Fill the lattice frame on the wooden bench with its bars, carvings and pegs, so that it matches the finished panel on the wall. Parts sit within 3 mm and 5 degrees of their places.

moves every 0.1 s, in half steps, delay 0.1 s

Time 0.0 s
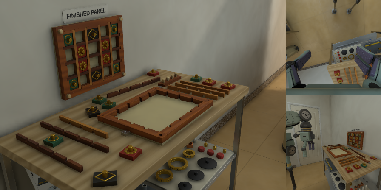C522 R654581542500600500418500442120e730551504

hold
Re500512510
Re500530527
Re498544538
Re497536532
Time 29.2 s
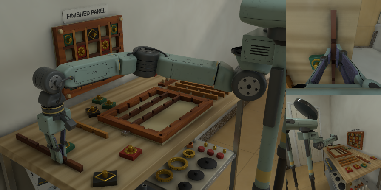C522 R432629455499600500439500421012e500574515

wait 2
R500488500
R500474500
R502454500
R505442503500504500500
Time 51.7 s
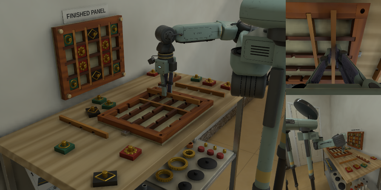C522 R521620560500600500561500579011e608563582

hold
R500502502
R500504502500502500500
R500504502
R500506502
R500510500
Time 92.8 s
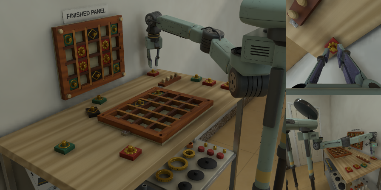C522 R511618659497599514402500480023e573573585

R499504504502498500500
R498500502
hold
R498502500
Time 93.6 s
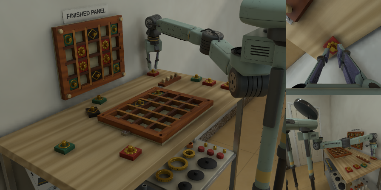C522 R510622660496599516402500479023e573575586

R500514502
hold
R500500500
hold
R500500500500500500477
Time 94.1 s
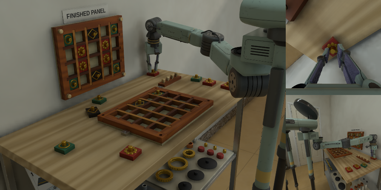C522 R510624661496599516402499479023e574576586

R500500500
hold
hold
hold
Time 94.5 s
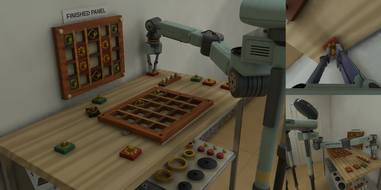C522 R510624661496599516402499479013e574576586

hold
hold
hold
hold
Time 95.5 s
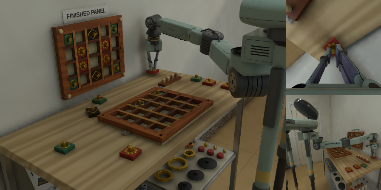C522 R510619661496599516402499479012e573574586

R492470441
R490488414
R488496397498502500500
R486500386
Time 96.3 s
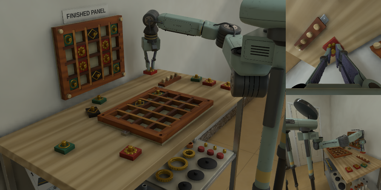C522 R506611626496598517402500481012e591568586

R483502382496504499500
R485500384
R485500382498502500500
R485500382498502500500
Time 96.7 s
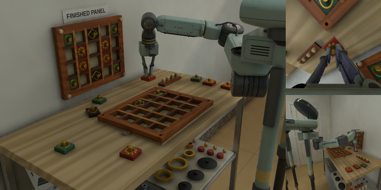C522 R503611602497599517401500483012e593567585

R485500382
R485500384498502500500
R485502382
R483500382498502500500
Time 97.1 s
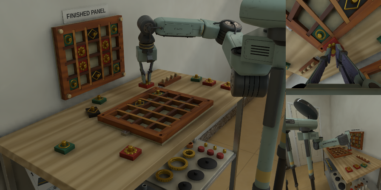C522 R500611578497599517401500484012e590564584

R483500382498504500500
R484500386
R485500382500502502500
R484500386
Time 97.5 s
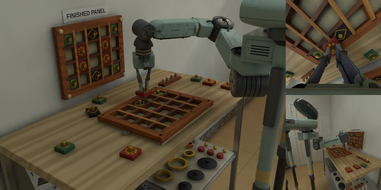C522 R497612554498599517401500486012e579560583

R486500386498502500500
R488508403
R490514424498502500500
R493520449
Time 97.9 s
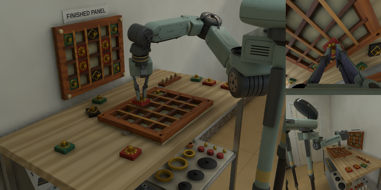C522 R495612532498599517401500487012e565555579

R496518472
R498512489
hold
hold
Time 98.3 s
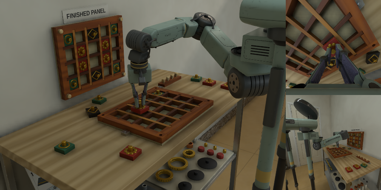C522 R494616524498599516401500488012e560555577

R500500500
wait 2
R500500500500498500500
R500502500500496500500
R502504500500492500500
R502504500500492500500
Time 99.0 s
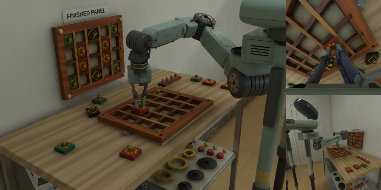C522 R494616524498599516401500486012e560555577

R502502500500492500500
R502502500500492500500
R502506500500494500500
R500510500
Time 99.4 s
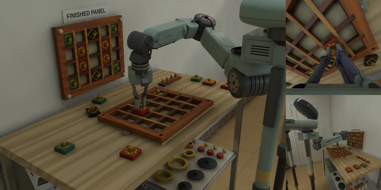C522 R494617524497599516402500480012e560556578

R500512500
R500510500
R500510500
R500512500
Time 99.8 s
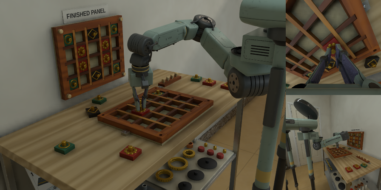C522 R494619524497599516402500479012e560557578

R500512500
R500512500
R500512500
R500512500
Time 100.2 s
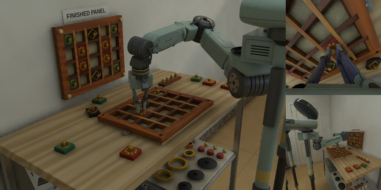C522 R494621524497599516402500479012e560558578

R500508500
hold
hold
R500502498500500500511
hold
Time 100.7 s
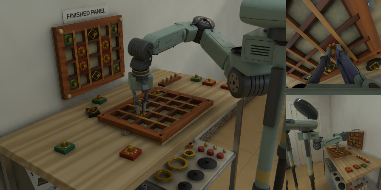C522 R494622524497599516402500479012e560559579

R500502500
hold
hold
hold
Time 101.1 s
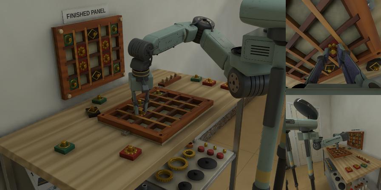C522 R494623524496599516402500479024e560559579

R498488500
R497474497500498500500
R485464486500494500500
R471464475498488500500
R450476458496482499500
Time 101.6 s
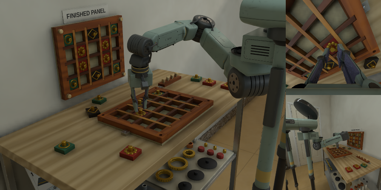C522 R493618523496599516403500478024e559557578

R432488444494476499500
R418498433494472499500
R413500430494470499500
R413502430494468499500
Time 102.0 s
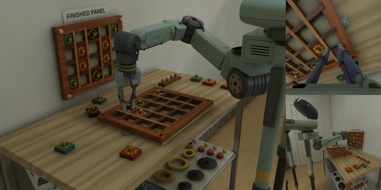C522 R480615513495599512407500462024e545558571

R413502428494468499500
R413502428495468497500
R413500428495470497500
R413500428494470499500
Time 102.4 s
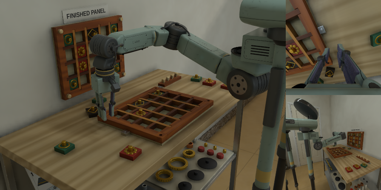C522 R462615498496600507418501443023e527561559

R412500427496468499500
R413502428496468499500
R415502428497468497500
R425508439496474499500
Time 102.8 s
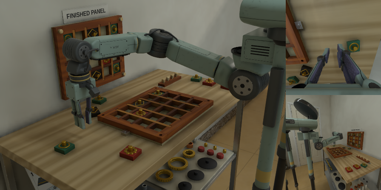C522 R444615483498600503433501426023e512564541

R441514452496480499500
R461520471498486500500
R479520485500492502500
R491514496
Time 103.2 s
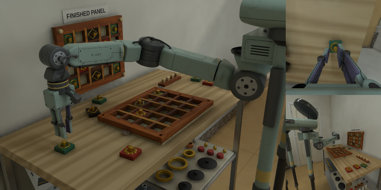C522 R432617472501600500445500417024e504568526

hold
hold
R498512502500500500500
R498524502
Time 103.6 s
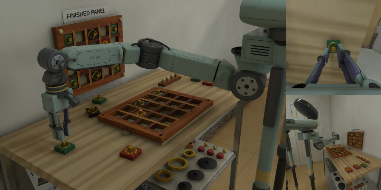C522 R431619471499600500446500416024e503569525

R498530502500498498500
R500524502
R500514500
hold
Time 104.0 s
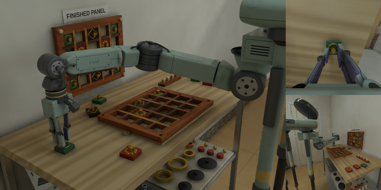C522 R431624471500600500447500415023e503572525

hold
R500500500500500502477
hold
hold
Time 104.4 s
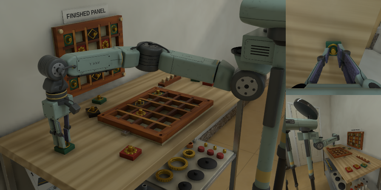C522 R431625471500600500447500415022e503572525

hold
hold
hold
hold
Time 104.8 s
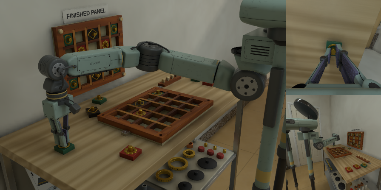C522 R431625471499600500447500415013e503572526

hold
hold
hold
R500488500
R500474500
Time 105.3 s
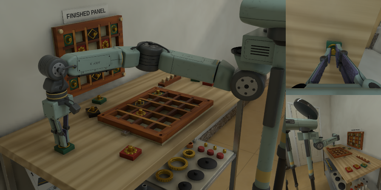C522 R431625471500600500447500415012e503572526

R504452501
R512442503
R527446508500502498500
R548464513
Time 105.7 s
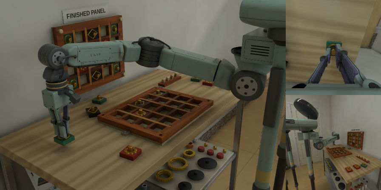C522 R432615472499600500447500415012e504568526

R571482520500502500500
R591494524500504500500
R601500526
R606500529498504498500
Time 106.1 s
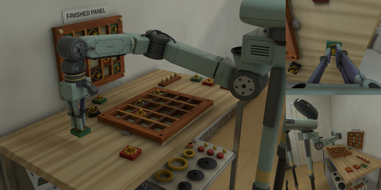C522 R448612476498600500445500417012e510564538

R606500529
R608500530501504496500
R605500527501504496500
R607500528
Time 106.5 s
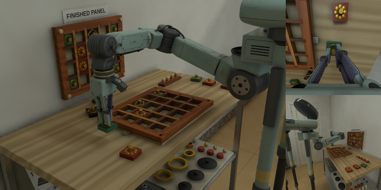C522 R469612482499600500443500418012e521562553

R607502528498504498500
R607502528
R605500527500504498500
R599500526
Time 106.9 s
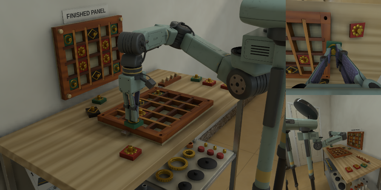C522 R491612488498600500441499419012e534561565

R587508521
R568516517499502496500
R543520511
R523520505
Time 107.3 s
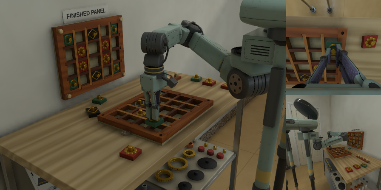C522 R507614492499600500439500420012e545562573

hold
R502504500
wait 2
R500502500500498500500
R500504500500494500500
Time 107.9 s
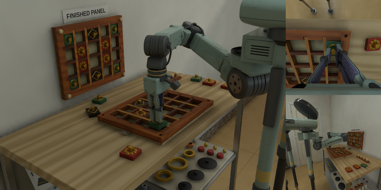C522 R509616493500600500439500421012e547563575

R500506500500490500500
R500506502500488500500
R502508502500490500500
R502508500
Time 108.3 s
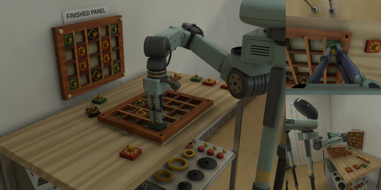C522 R509617493500600500444500417012e547565575

R500510500500498502500
R498512500
R500514500
R500512500
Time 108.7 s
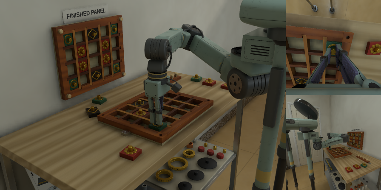C522 R509619493499600500446500416012e547566575

R500512500
R500512500
R500512500
R500510500
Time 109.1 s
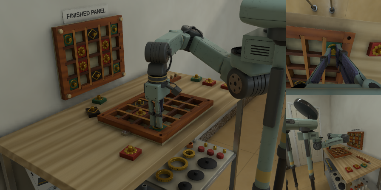C522 R509622493499600500446499416012e547567576

R500506500
hold
R500502500
hold
R500502500500500500511
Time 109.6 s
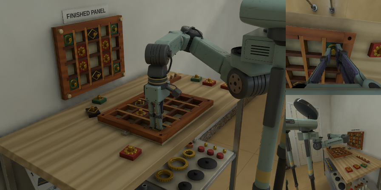C522 R509623493499600500446499416012e547568576

hold
hold
hold
hold
